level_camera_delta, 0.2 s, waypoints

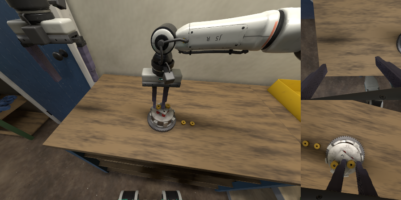R 38 335 295, 0 100 0, -100 0 5, 26. L -270 204 312, 0 100 0, 100 0 0, 128. Base. Head 0 46. Camera 455, 0 72 70, 100 0 0

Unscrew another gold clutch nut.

R500500500500559500500 L500500500 B500500500 E500499
